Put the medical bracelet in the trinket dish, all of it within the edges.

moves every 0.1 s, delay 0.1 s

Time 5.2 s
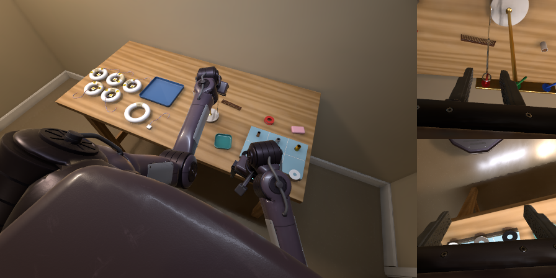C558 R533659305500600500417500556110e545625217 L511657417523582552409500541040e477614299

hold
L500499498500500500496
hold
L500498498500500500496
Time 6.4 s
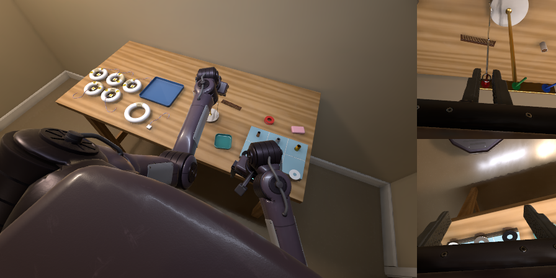C558 R533659305500600500417500556110e545625217 L511657417523582552409500541016e477614299

hold
L501498498500500500497
hold
L500499498500500500497
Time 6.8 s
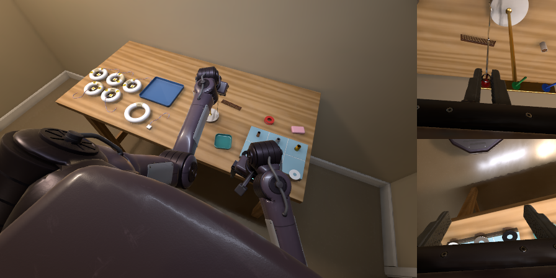C558 R533659305500600500417500556110e545625217 L511657417523582552409500541013e477614299

L500498497500500500497
L499496496500500500497
L498496494501500500497
L497496492501500500497
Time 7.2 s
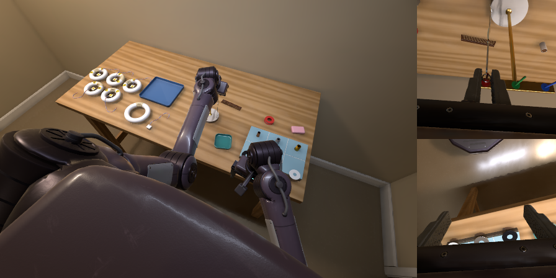C558 R533659305500600500417500556110e545625217 L510656416523582552409500540013e477614299

L496497489500500500497
L495498486500500500497
L496499481500500500497
L498500477500500500497
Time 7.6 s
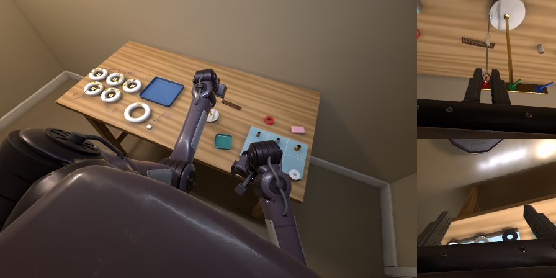C558 R533659305500600500417500556110e545625217 L508655411523582552409500540013e476617294

L501502474500500500497e500507479
L504504471500501500497
L509505468500500500497
L512505468500500500497
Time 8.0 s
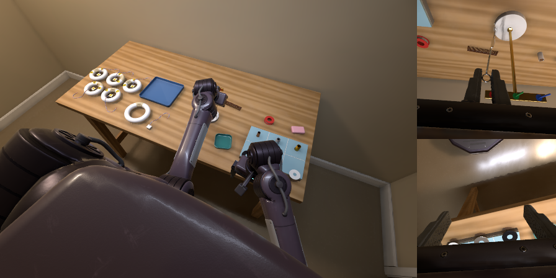C557 R533659305500600500417500556110e545625217 L509657399523582552409500541013e475621284

L515504470500500500497
L516504473500500500497
L514504478500500500497
L511502483500500500497
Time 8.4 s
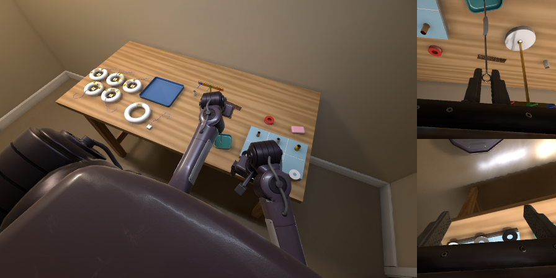C557 R533659305500600500417500556110e545625218 L516659387523582552409500541013e473623275

L508501489500500500497e493502498
L506500492500500500497e492502501
L503499496500500500506e496501502
hold
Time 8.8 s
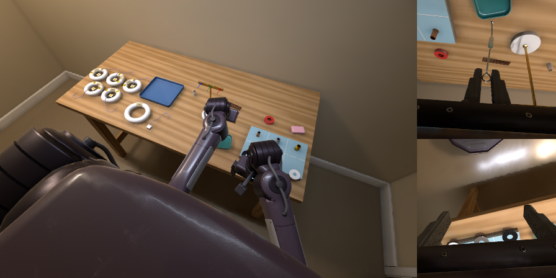C557 R533659305500600500417500556110e545625218 L519660383523582553409500541013e469624273

hold
hold
L500499498
hold
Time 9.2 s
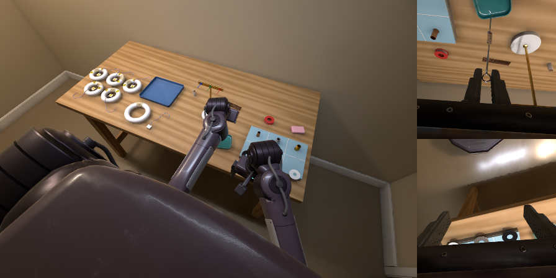C557 R533659305500600500417500556110e545625218 L519660383523582552409500541013e469624273

hold
hold
hold
hold
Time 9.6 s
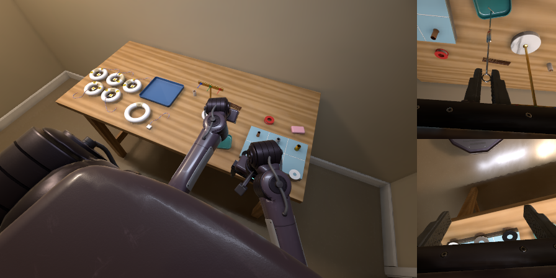C557 R533659305500600500417500556110e545625218 L519660383523582552409500541013e469624273

hold
L500499499
hold
hold
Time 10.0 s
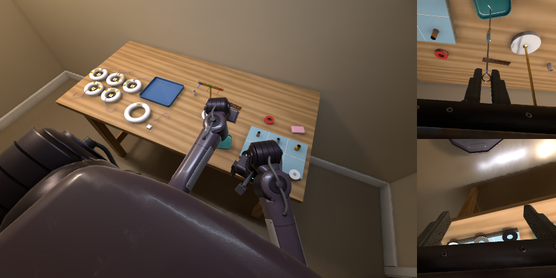C557 R533659305500600500417500556110e545625218 L519660383523582552409500541013e469624273

hold
hold
hold
hold
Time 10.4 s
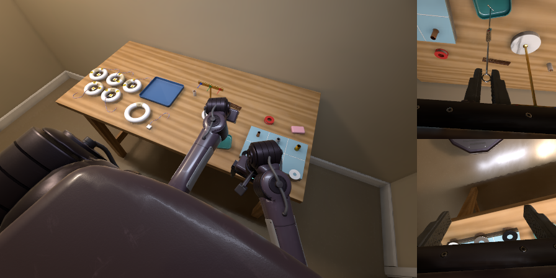C557 R533659305500600500417500556110e545625218 L519660383523582552409500541013e469624273

hold
hold
hold
hold
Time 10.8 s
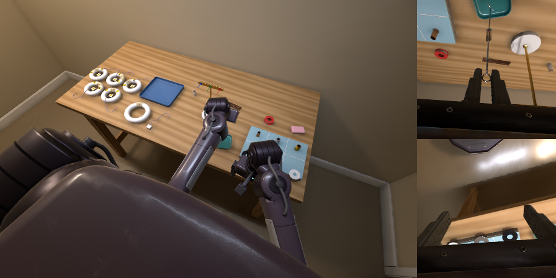C557 R533659305500600500417500556110e545625218 L519660383523582552409500541013e469624273

hold
hold
hold
hold
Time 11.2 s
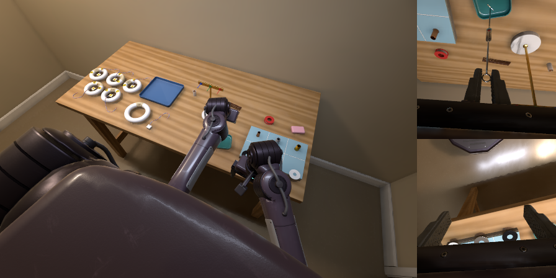C557 R533659305500600500417500556110e545625218 L519660383523582552409500541013e469624273

hold
hold
hold
hold
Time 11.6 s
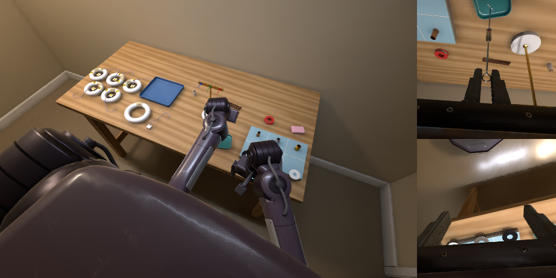C557 R533659305500600500417500556110e545625218 L519660383523582552409500541013e469624273

L499505498
L499512498
L499520498
L500525499
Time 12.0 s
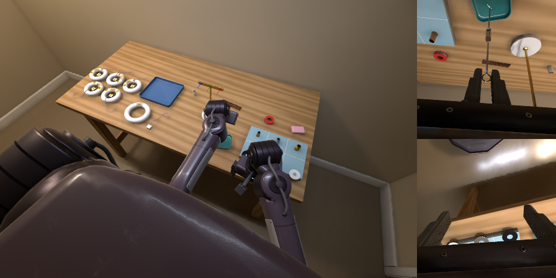C557 R533659305500600500417500556110e545625218 L519664383523582553409500541013e470624272

L500527499
L500527498e498500502
L500527498e493501505
L500527499e496500506
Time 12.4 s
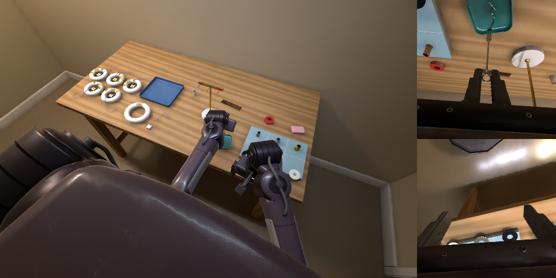C557 R533659305500600500417500556110e545625218 L519676383523582552409500541013e470624271

L499528499
L499527499
L501527498
L500527498
